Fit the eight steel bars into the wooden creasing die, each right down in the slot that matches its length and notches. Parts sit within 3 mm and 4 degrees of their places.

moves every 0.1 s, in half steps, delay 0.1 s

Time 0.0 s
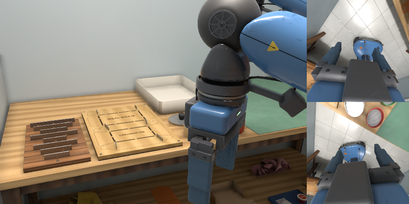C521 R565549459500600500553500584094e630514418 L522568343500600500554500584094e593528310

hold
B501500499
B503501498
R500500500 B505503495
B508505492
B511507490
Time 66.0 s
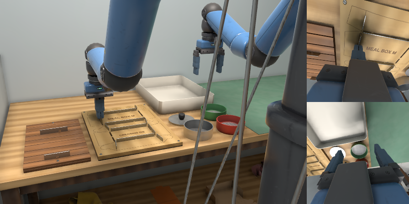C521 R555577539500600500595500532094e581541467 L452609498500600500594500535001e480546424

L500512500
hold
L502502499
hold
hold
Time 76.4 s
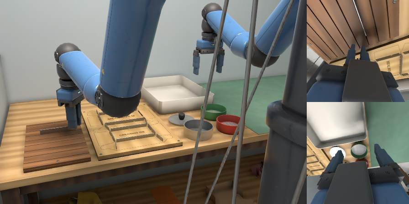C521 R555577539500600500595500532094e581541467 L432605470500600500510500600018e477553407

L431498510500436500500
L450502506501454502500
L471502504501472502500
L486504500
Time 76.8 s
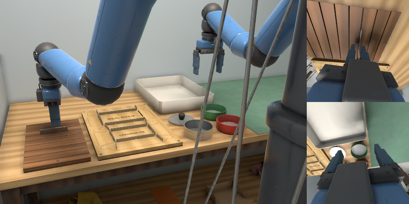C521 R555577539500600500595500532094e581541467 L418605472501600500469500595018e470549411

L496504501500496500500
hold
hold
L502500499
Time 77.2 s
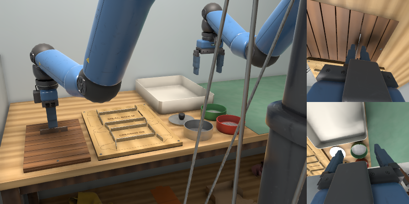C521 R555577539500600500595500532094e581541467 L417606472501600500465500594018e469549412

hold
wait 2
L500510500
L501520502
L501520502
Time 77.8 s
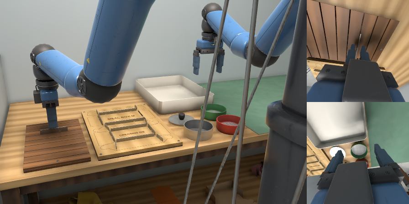C521 R555577539500600500595500532094e581541467 L417607472501600500465500594018e469549411

L500514500501500502482
hold
L502502499
hold
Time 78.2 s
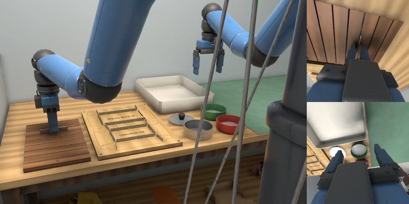C521 R555577539500600500595500532094e581541467 L417610472500600500465500594017e470549411

hold
hold
L498498501
L498488501
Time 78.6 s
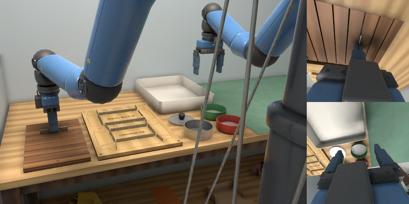C521 R555577539500600500595500532094e581541467 L418610472500600500465500594001e470549411

L498478501500500500500
L500468500
L503466500500502500500
L516474508500510500500
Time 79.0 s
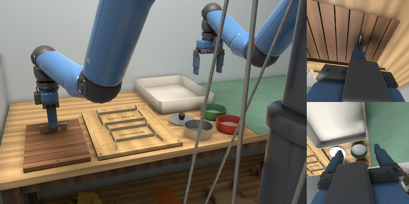C521 R555577539500600500595500532094e581541467 L418605472500600500465500594001e470549411

L533482518500520500500
L559492531500536500500
L580498544500550500500
L596500552500560500500
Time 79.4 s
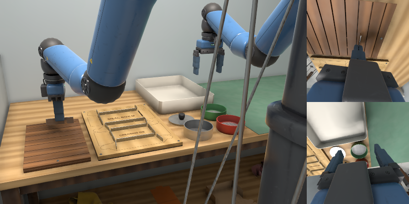C521 R555577539500600500595500532094e581541467 L425602476500600500481500598001e472550412

L603498555500564500500
L604498556500564500500
L601500556500564500500
L602500557499564498500
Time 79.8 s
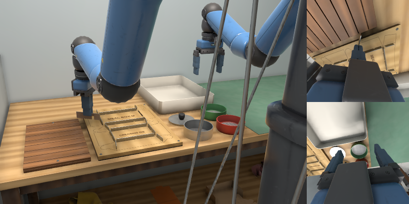C521 R555577539500600500595500532094e581541467 L449602490499600500533500594001e482550417

L604498556499564498500
L604498556502564499500
L601498556502564499500
L595500550500560500500
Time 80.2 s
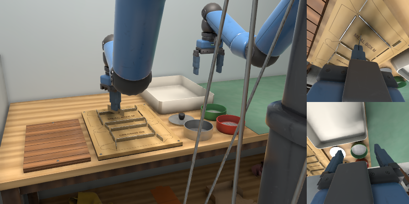C521 R555577539500600500595500532094e581541467 L472602502500600500574500567001e489547425

L583500544500552500500
L560506533502538499500
L537510521502524499500
L517512507
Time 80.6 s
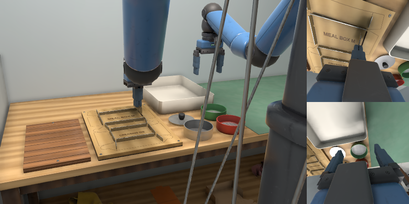C521 R556577539500600500595500532094e581541467 L487603511499600500592501539001e493543431

L504508502502502499500
L500504500
hold
hold
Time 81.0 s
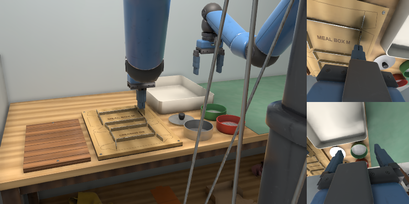C521 R555577539500600500595500532094e581541467 L489605512500600500594500535001e494543432

L502508499
L502518499
L502518499
L500512500
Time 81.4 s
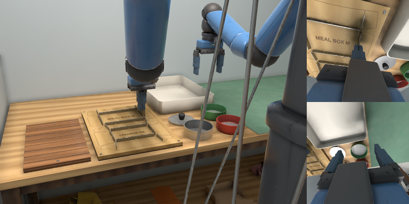C521 R555577539500600500595500532094e581541467 L489607512500600500594500535001e494543432

L500512500
L500512500
L500512500
L500512500
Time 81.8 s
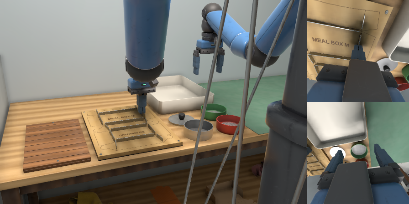C521 R555577539500600500595500532094e581541467 L490610512500600500594500535001e494543432

L500508500
hold
hold
L500502497500500500517
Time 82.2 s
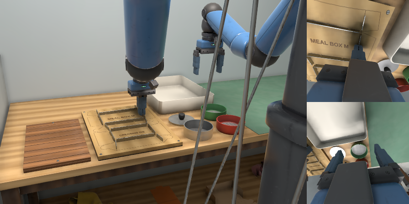C521 R555577539500600500595500532094e581541467 L489611512500600500594500535001e494542433

hold
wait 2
L500502500
hold
L500490500
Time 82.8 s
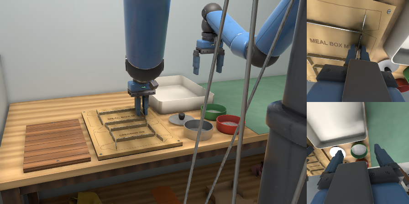C521 R555577539500600500595500532094e581541467 L490612512500600500594500535018e494542433

L500476500
L500466500
L500464500
L500452497500500500540
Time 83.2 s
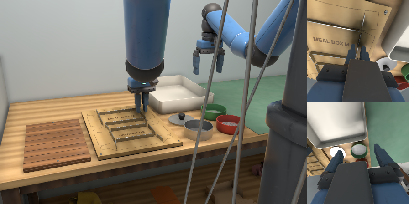C521 R555577539500600500595500532094e581541467 L489606512500600501594500535018e494543432

L500432497500500500540
L500418497498500501540
L499416496497500500540
L500428497499500498540
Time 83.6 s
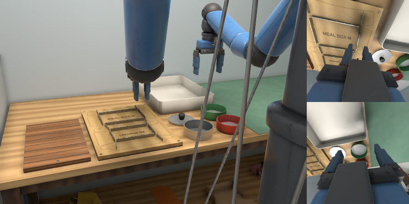C521 R555577539500600500595500532094e581541467 L490591511500600500594500535046e494543432

L500452497500500500540
L500474497
L500490500
hold
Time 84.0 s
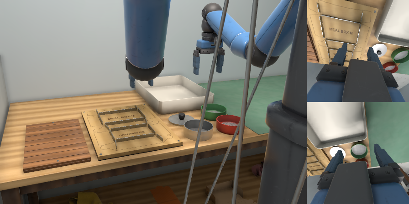C521 R555577539500600500595500532094e581541467 L490582511500600500594500535076e494542433

hold
hold
hold
hold
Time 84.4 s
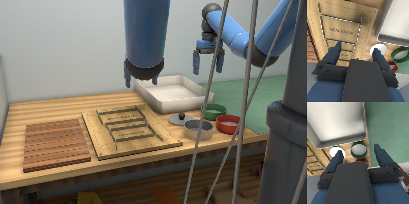C521 R555577539500600500595500532094e581541467 L490582511500600500594500535093e494542433

hold
hold
hold
hold
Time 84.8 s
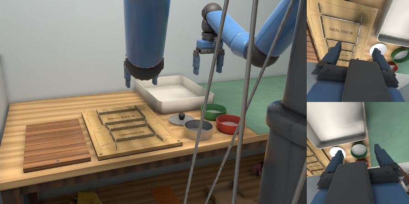C521 R555577539500600500595500532094e581541467 L490582511500600500594500535093e494542433

hold
hold
hold
hold
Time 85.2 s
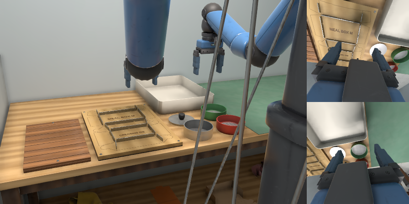C521 R555577539500600500595500532094e581541467 L490582511500600500594500535093e494542433

done
